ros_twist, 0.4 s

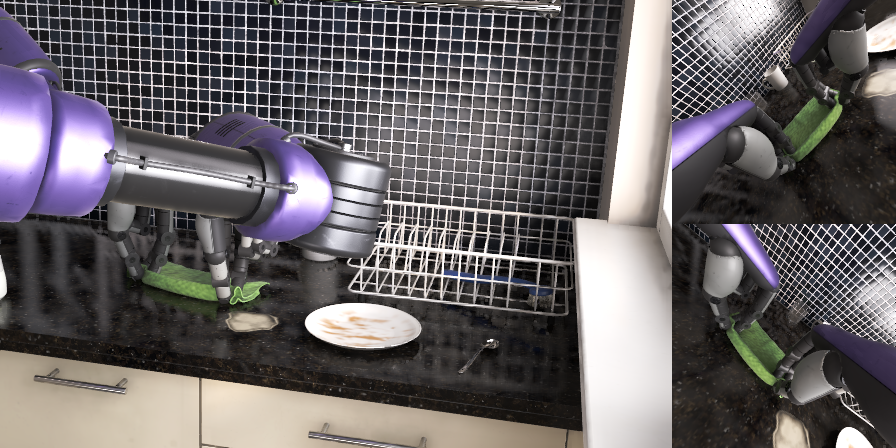R 681 292 29, 4 5 -100, 67 74 6, 0, tips 26 69 218, 41 95 219, 11 94 219, -17 76 98, -39 73 89. L 586 468 29, 5 1 -100, -98 -18 -5, 1, tips 27 -68 218, 41 -95 220, 11 -95 219, -18 -75 98, -39 -73 89. Camera -12 -1170 614, 52 81 -27, 85 -53 4

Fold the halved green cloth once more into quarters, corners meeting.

right_twist: {linear: {x: 0.008, y: 0.007, z: 0.078}, angular: {x: -0.07, y: 0.09, z: 0.00}}
right_gripper: {position: 0.000}
right_thumb: {thumb_x: 0.000, thumb_y: 0.000, thumb_z: 0.000}
right_index: {index_x: 0.000, index_y: 0.000, index_z: 0.000}
right_middle: {middle_x: 0.000, middle_y: 0.000, middle_z: 0.000}
right_ring: {ring_x: 0.000, ring_y: 0.000, ring_z: 0.000}
right_little: {little_x: 0.000, little_y: 0.000, little_z: 0.000}
left_twist: {linear: {x: 0.014, y: 0.002, z: 0.077}, angular: {x: -0.02, y: 0.12, z: 0.00}}
left_gripper: {position: 0.000}
left_thumb: {thumb_x: 0.000, thumb_y: 0.000, thumb_z: 0.000}
left_index: {index_x: 0.000, index_y: 0.000, index_z: 0.000}
left_middle: {middle_x: 0.000, middle_y: 0.000, middle_z: 0.000}
left_ring: {ring_x: 0.000, ring_y: 0.000, ring_z: 0.000}
left_little: {little_x: 0.000, little_y: 0.000, little_z: 0.000}
